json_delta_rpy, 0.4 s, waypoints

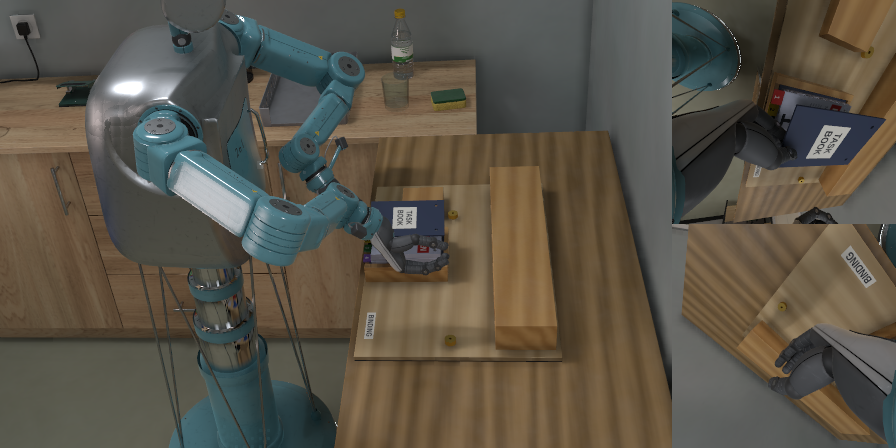R 528 -199 1028, 100 0 0, 0 0 -100, 17, tips 15 31 124, 21 63 125, 4 63 125. L 382 -17 967, 85 -50 -18, 14 -11 98, 0, tips 15 -39 124, 22 -50 125, 5 -52 124. Base. Camera 599 -1634 2138, -15 80 -58, 99 11 -10

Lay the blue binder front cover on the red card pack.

{"right": {"position": {"x": 0.3, "y": 0.3, "z": -0.1}, "grip": 0.17, "thumb": {"thumb_x": -0.7, "thumb_y": 0.2, "thumb_z": 0.3}, "index": {"index_x": 0.0, "index_y": 0.1, "index_z": 0.0}, "middle": {"middle_x": 0.0, "middle_y": -0.1, "middle_z": 0.0}}, "left": {"position": {"x": -2.7, "y": 1.7, "z": -7.5}, "rotation": {"roll": -3.3, "pitch": 3.6, "yaw": -0.8}, "thumb": {"thumb_x": 7.2, "thumb_y": -39.8, "thumb_z": -23.9}, "index": {"index_x": -3.2, "index_y": 23.9, "index_z": -12.8}, "middle": {"middle_x": -0.3, "middle_y": 10.8, "middle_z": -6.1}}, "base": {"forward": 0.0, "left": -0.2, "turn_left": 0.0}}
